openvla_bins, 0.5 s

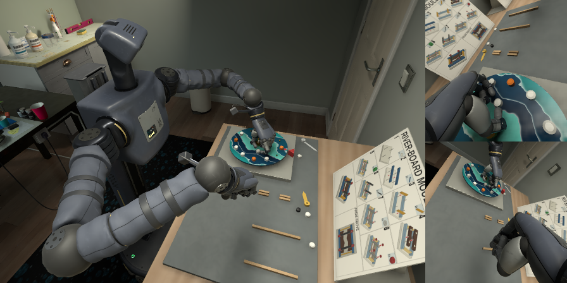R 63 155 679, 5 77 64, 62 -52 58, 0, tips 21 44 80, 17 48 124, 6 44 75, -10 40 66, -23 39 60. L 191 40 1002, -4 80 60, -52 -53 67, 14, tips 17 -26 106, 17 -68 108, 6 -43 74, -10 -40 66, -21 -39 60. Base. Camera 742, -5 -77 -64

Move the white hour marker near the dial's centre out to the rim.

128 128 128 128 128 128 0 128 128 128 128 128 128 128 128 128 128 128 128 128 128 128 129 133 133 129 129 127 39 128 128 128 128 128 128 128 128 128 128 128 128 128 128 128 128 128 128
